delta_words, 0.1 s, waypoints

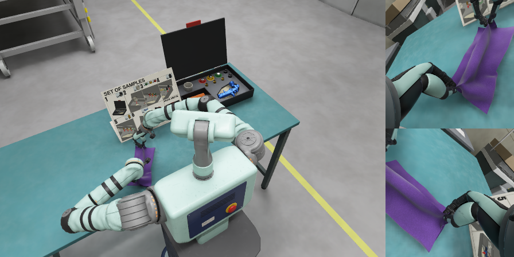R -273 1125 876, 13 99 -9, -99 14 0, 0, tips 12 37 103, 18 46 105, 4 45 104. L -282 1127 671, 24 97 4, 88 -20 -43, 0, tips 11 -35 103, 16 -46 106, 4 -41 103. Base. Camera 1180, 0 75 66, 100 0 0

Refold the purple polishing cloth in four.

R left 14 down 4 near 1 tipaway 0t503513494i499490496m500497499 L left 9 down 5 away 2 tipaway 1 ccw 1 tipleft 2t503484493i501514495m499499499 B500501500
